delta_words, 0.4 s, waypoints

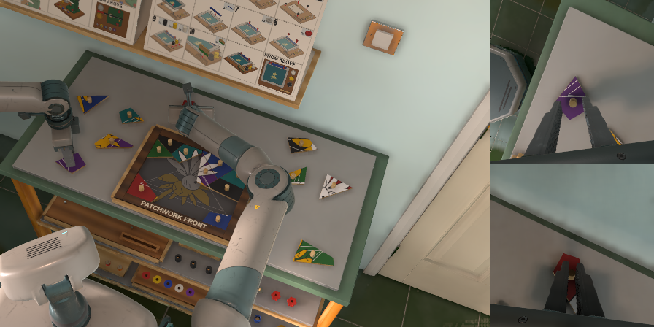R -29 1408 1128, -3 67 74, 100 0 4, 12. L -360 1395 913, 0 100 0, -20 0 98, 36. Base. Camera 1451, 8 83 55, 100 -10 0

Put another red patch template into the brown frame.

R left 1 up 23 near 1 ccw 1 close 12 L right 0 B500500500
